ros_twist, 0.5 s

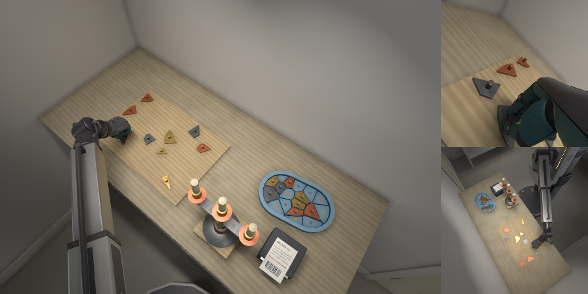R 401 767 33, 0 1 -100, 93 38 0, 7, tips 16 38 122, 23 61 123, 6 58 123, -8 30 72, -17 31 65. Base. Camera 333 53 971, 32 37 -87, 76 -65 1

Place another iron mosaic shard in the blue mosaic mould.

twist: {linear: {x: 0.000, y: 0.000, z: 0.016}, angular: {x: 0.00, y: 0.00, z: 0.00}}
gripper: {position: 0.000}
thumb: {thumb_x: 0.000, thumb_y: 0.000, thumb_z: 0.000}
index: {index_x: 0.000, index_y: 0.000, index_z: 0.000}
middle: {middle_x: 0.000, middle_y: 0.000, middle_z: 0.000}
ring: {ring_x: 0.000, ring_y: 0.000, ring_z: 0.000}
little: {little_x: 0.000, little_y: 0.000, little_z: 0.000}
cmd_vel: {linear: {x: 0.000, y: 0.000}, angular: {z: 0.000}}
